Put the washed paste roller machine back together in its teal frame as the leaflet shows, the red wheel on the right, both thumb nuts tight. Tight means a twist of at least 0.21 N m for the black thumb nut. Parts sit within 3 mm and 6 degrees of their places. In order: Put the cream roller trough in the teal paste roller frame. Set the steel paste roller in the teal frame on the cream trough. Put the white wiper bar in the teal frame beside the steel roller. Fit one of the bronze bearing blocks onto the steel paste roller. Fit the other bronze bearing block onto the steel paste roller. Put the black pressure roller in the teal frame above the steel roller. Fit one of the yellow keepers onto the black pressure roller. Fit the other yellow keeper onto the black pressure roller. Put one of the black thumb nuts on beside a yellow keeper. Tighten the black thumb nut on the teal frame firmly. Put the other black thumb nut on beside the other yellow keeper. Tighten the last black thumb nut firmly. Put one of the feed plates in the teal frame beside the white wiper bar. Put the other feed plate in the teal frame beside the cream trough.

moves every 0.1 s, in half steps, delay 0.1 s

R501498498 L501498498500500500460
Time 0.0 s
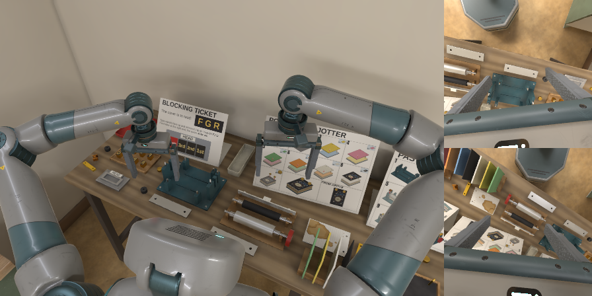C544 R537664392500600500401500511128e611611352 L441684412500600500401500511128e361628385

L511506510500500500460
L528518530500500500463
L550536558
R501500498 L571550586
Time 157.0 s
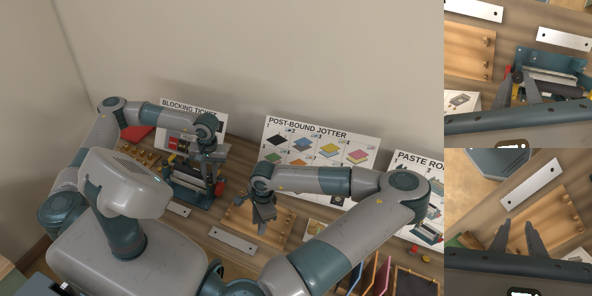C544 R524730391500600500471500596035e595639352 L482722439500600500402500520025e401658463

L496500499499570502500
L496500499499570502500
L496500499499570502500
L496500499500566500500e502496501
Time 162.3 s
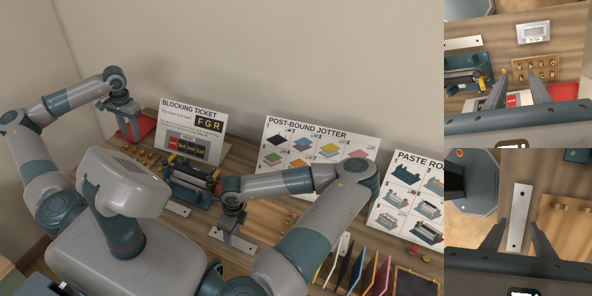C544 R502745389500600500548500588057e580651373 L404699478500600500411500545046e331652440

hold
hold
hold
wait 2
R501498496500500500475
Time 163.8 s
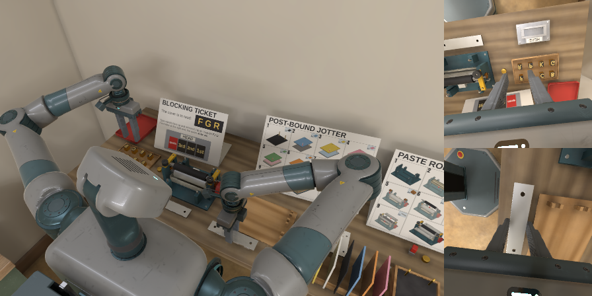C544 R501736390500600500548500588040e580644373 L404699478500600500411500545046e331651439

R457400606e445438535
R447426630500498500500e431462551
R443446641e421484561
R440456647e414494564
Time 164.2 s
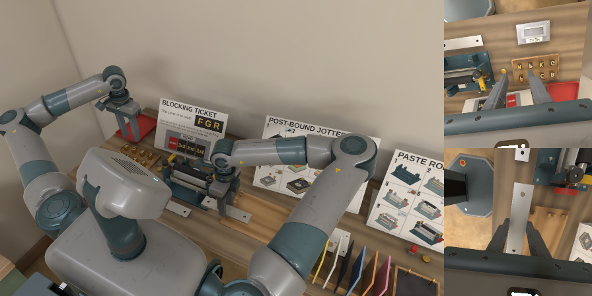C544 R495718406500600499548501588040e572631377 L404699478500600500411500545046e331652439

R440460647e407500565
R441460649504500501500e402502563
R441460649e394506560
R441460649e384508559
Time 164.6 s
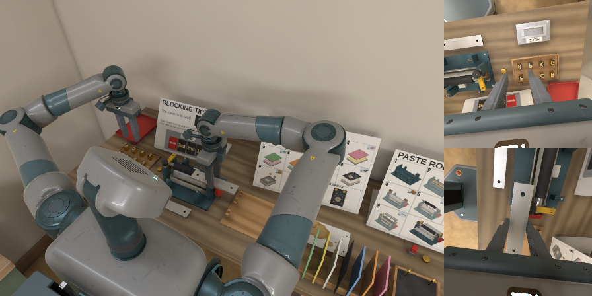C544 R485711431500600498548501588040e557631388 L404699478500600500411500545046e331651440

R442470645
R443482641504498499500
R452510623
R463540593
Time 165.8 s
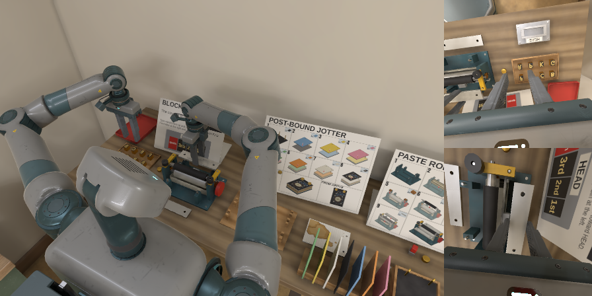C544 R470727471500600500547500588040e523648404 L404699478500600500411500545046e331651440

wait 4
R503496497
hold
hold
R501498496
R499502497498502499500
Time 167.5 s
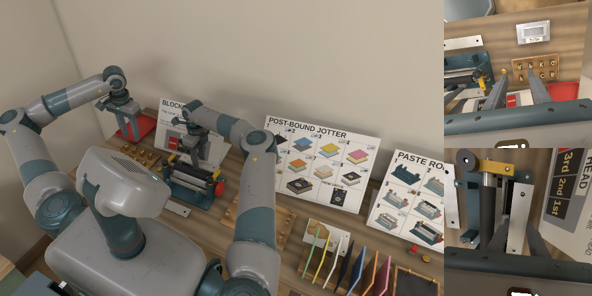C544 R470731471500600499548501588040e522651404 L404699478500600500411500545046e331651440

R501510496
hold
hold
hold
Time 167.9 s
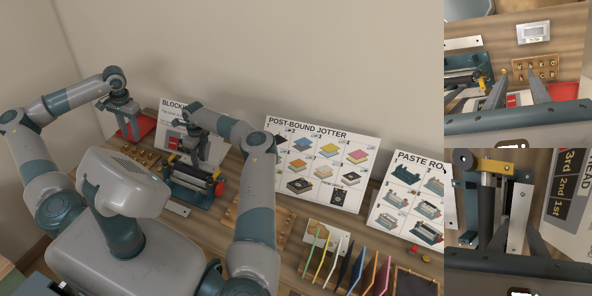C544 R470733471500600499548501588040e522652405 L404699478500600500411500545046e331651440

R501498498500500500500
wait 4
R501496496
hold
hold
hold
R501498496500500500517
hold
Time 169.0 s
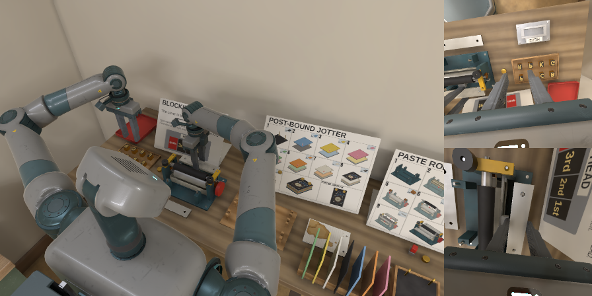C544 R470733471500600499548501588040e522652405 L404699478500600500411500545046e331651440

hold
hold
R501490498
R501464496
R497432491
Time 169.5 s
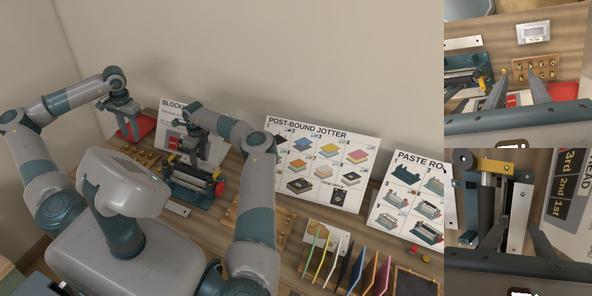C544 R470733471500600499547501588057e522652405 L404699478500600500411500545046e331651440

R484398472
R467388447
R444416412
R424458385
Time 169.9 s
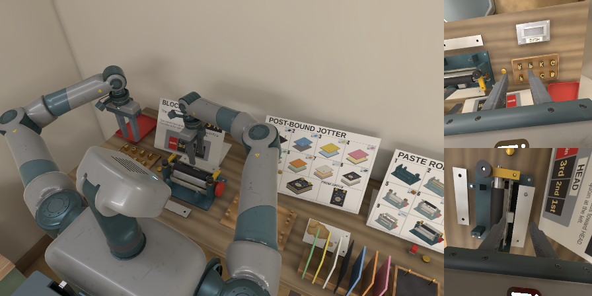C544 R467719467500600499547501588057e523643403 L404699478500600500411500545046e331651440

R413498367500500500500
R410522363
R415540367
R425554383
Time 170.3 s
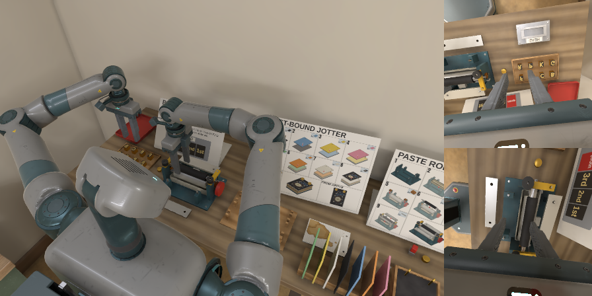C544 R455714450500600500547500588057e525636402 L404699478500600500411500545046e331651440

R443570410
R461580439
R481578467
R491566482
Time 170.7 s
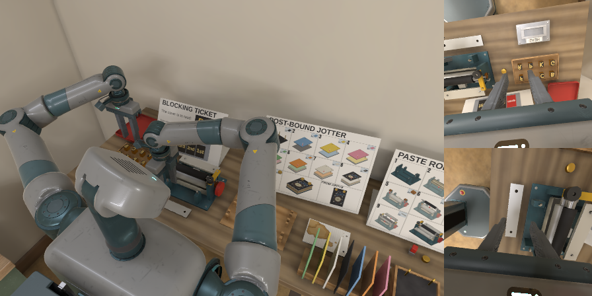C544 R443726431501600500548500588057e521640403 L404699478500600500411500545046e331651440

R499540491
hold
R501504496
hold
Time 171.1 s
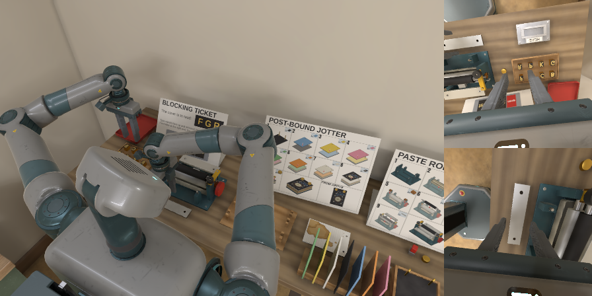C544 R441735430500600499548500588057e520645404 L404699478500600500411500545046e331651440

hold
R501526498e493510502
R499552497502498501500e488526505
R499570496e490540505
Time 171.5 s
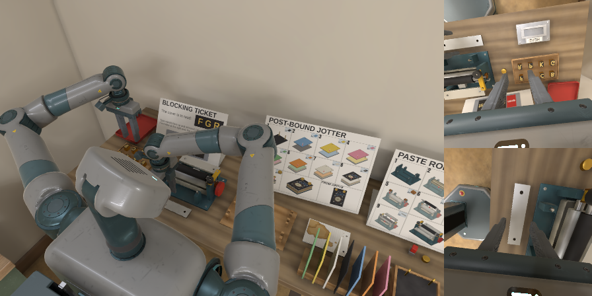C544 R441736430500600499548500588057e519645404 L404699478500600500411500545046e331651440

R499566496e490546505
R501546496
hold
hold
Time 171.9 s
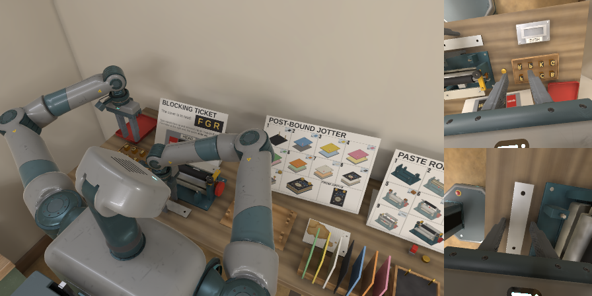C544 R441747429500600500547500588057e518652405 L404699478500600500411500545046e331651440

hold
hold
R501498498500500500474
hold
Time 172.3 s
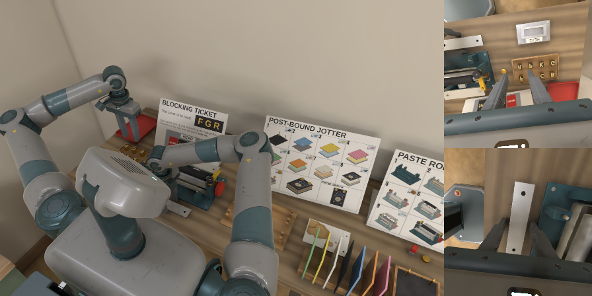C544 R441748429500600500547500588057e518652405 L404699478500600500411500545046e331651440

hold
hold
R501484498
R501458498
R501420498
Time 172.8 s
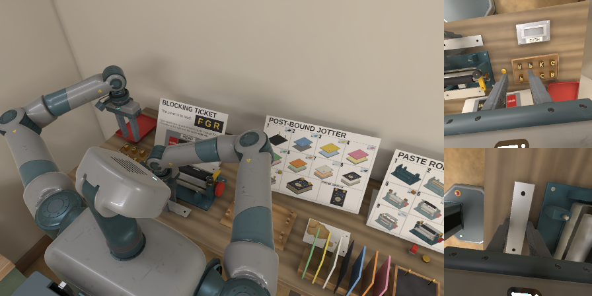C544 R441748429500600500547500588040e518652405 L404699478500600500411500545046e331651440

R503382499
R514362509
R530356524
R549380543500502500500
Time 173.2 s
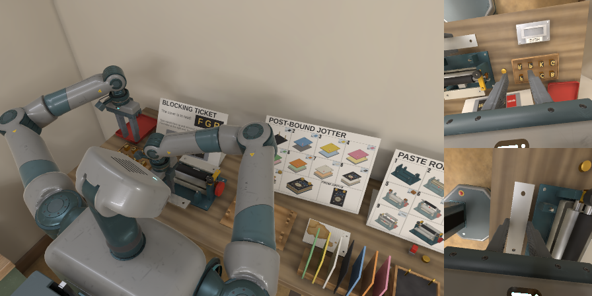C544 R442731430500600500547500588040e520642404 L404699478500600500411500545046e331651440

R565418559
R562472556
R545526538
R522560518
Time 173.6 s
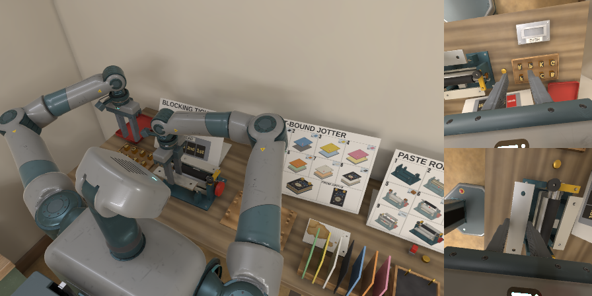C544 R451716439500600500548500588040e527635401 L404699478500600500411500545046e331651440

R507568504
R503552499
R501528496
hold
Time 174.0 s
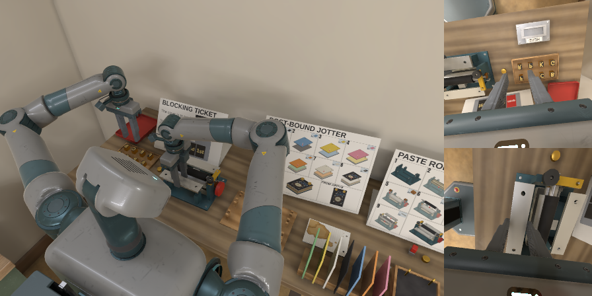C544 R454726441500600500548500588040e528641402 L404699478500600500411500545046e331651440

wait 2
R501498498
hold
R501500496498498499500
R504504495
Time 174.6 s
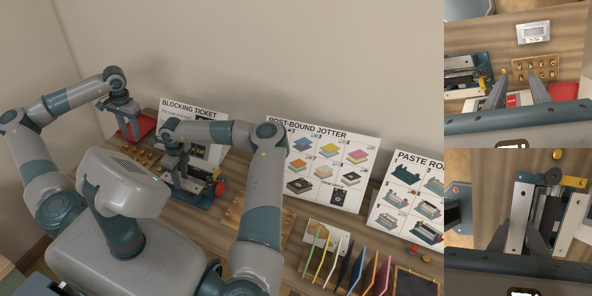C544 R454728441500600500548500588040e528642402 L404699478500600500411500545046e331651440

R504508495498498499500
R503510497
R501510498
R501510498
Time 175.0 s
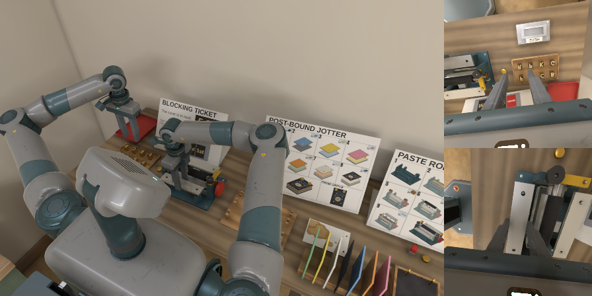C544 R454729441500600499547501588040e528643402 L404699478500600500411500545046e331651440

R499510497
R501512498
R501512496
R501512496
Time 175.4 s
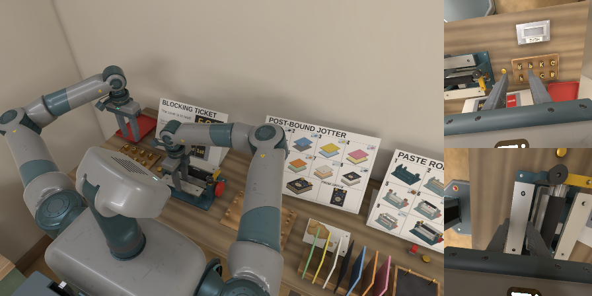C544 R454731441500600499547501588040e527645403 L404699478500600500411500545046e331651440

R501510496
hold
hold
hold
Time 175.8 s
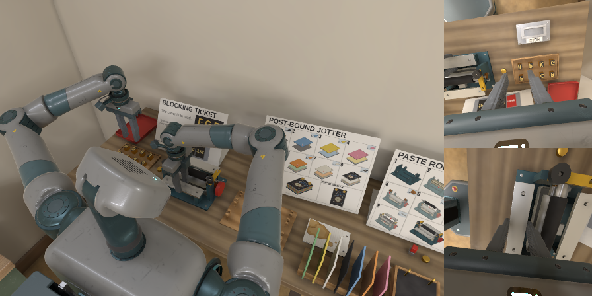C544 R454733441500600499547500588040e527646403 L404699478500600500411500545046e331651440

R501498498500500500500
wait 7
R501496496
R501498496500500500517
hold
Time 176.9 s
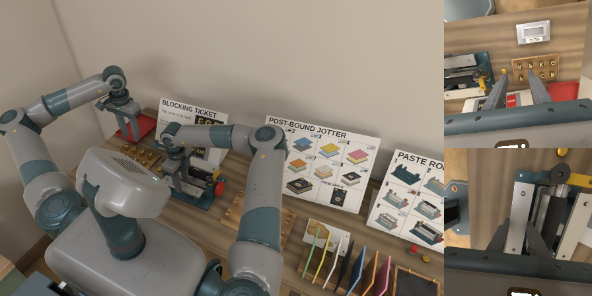C544 R454733441500600500547500588040e527646403 L404699478500600500411500545046e331651440

hold
hold
R501486498
R501464496498500499500
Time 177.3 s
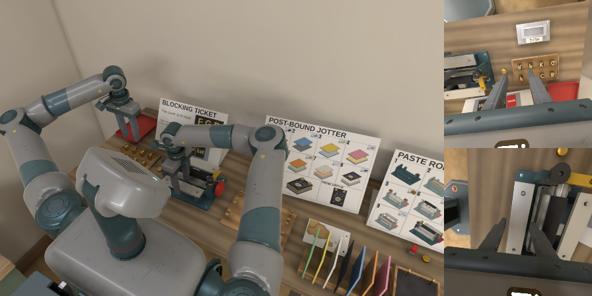C544 R454733441500600499547500588057e528646403 L404699478500600500411500545046e331651440

R498430493
R495394488
R491370482
R489362475
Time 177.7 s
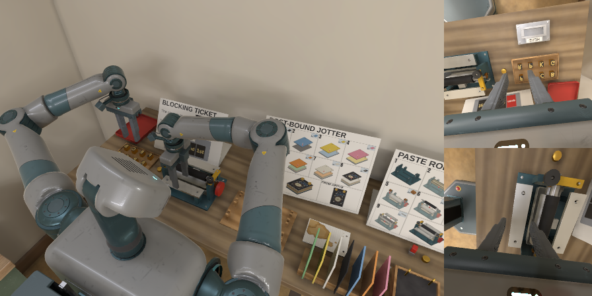C544 R453721440500600499547501588057e528640402 L404699478500600500411500545046e331651440

R488376471
R490402474
R494436481
hold
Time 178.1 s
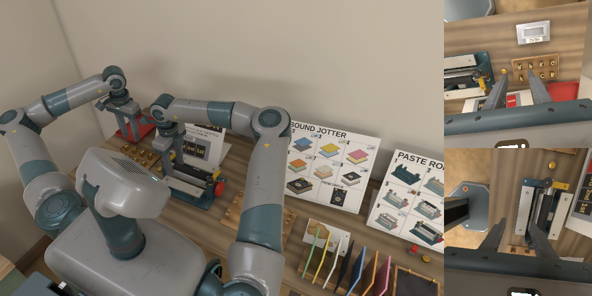C544 R451701436500600499547501588057e527628399 L404699478500600500411500545046e331651440

hold
hold
hold
hold
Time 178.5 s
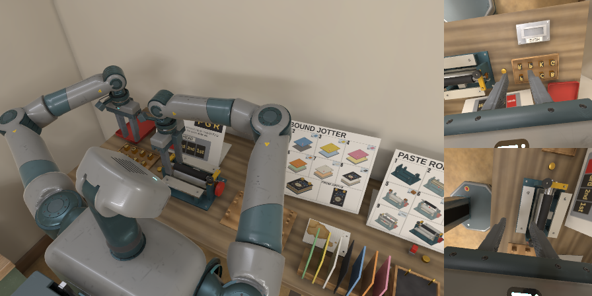C544 R451699436500600499547501588057e527626399 L404699478500600500411500545046e331651440

hold
hold
hold
hold
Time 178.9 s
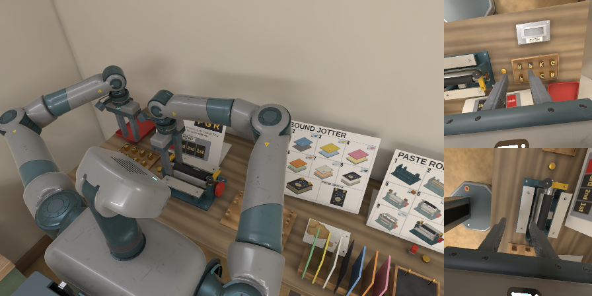C544 R451699436500600499547501588057e527626399 L404699478500600500411500545046e331651440

hold
hold
hold
hold
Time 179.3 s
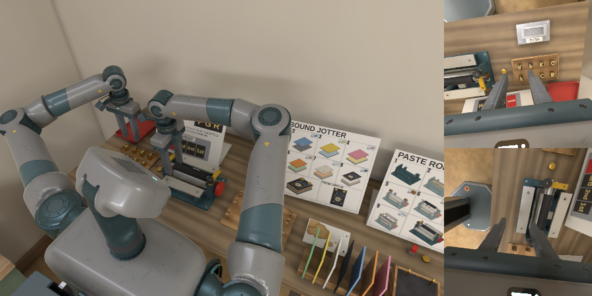C544 R451699436500600499547501588057e527626399 L404699478500600500411500545046e331651440

done
